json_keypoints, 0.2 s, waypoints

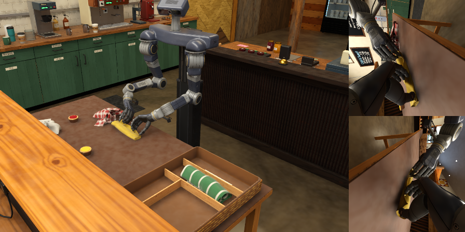R 427 -95 29, 74 -1 -67, 4 100 3, 44, tips 15 17 124, 21 76 125, 4 76 125, -12 77 121, -28 78 109. L 443 71 21, 74 -5 -67, 4 100 -3, 43, tips 15 -17 124, 21 -76 125, 4 -75 125, -13 -76 121, -28 -79 109. Base. Camera 1514 1401 964, -65 -62 -44, -69 72 0
{"right": {"points": [337.4, -93.2, 109.8, 425.3, -126.6, 28.6, 427.8, -62.7, 30.2], "thumb": [15.0, 17.2, 124.3], "index": [20.8, 76.3, 125.2], "middle": [4.0, 75.9, 125.2], "ring": [-12.3, 76.7, 121.4], "little": [-27.5, 78.2, 109.2]}, "left": {"points": [354.2, 76.4, 101.6, 444.0, 102.3, 19.9, 441.5, 38.8, 21.8], "thumb": [15.1, -17.3, 124.3], "index": [21.2, -76.2, 125.3], "middle": [4.2, -75.5, 124.8], "ring": [-12.6, -76.2, 121.2], "little": [-27.6, -78.7, 109.3]}, "base": [0.0, 0.0, 0.000]}

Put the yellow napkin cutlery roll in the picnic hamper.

{"right": {"points": [337.5, -96.0, 109.2, 425.3, -129.5, 28.0, 427.8, -65.5, 29.6], "thumb": [14.9, 16.8, 124.3], "index": [20.8, 76.4, 125.2], "middle": [4.0, 76.3, 125.2], "ring": [-12.6, 76.9, 122.1], "little": [-27.5, 78.4, 109.1]}, "left": {"points": [353.8, 79.0, 101.0, 443.7, 104.9, 19.4, 441.2, 41.4, 21.3], "thumb": [15.1, -17.1, 124.3], "index": [21.0, -77.0, 125.4], "middle": [4.2, -75.8, 124.8], "ring": [-12.6, -76.5, 121.2], "little": [-27.2, -79.2, 109.4]}}
